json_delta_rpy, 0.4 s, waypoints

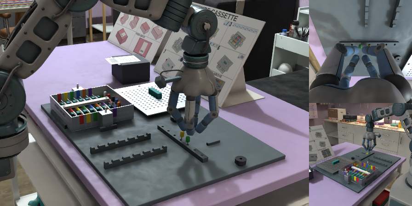R 561 -233 77, 1 1 -100, 70 71 2, 18, tips 0 -18 158, 18 0 158, 0 19 157, -18 0 158. Base. Camera -19 -1006 544, 48 79 -39, 86 -51 2

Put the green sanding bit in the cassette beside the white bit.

{"arm": {"position": {"x": -11.9, "y": -1.3, "z": -19.8}, "rotation": {"roll": 2.9, "pitch": -3.4, "yaw": -0.2}, "thumb": {"thumb_x": 0.0, "thumb_y": 0.1, "thumb_z": 0.0}, "index": {"index_x": -0.1, "index_y": 0.0, "index_z": 0.0}, "middle": {"middle_x": 0.0, "middle_y": 0.6, "middle_z": -0.2}, "ring": {"ring_x": 0.1, "ring_y": 0.0, "ring_z": 0.0}}, "base": {"forward": 0.1, "left": 0.0, "turn_left": 0.0}}
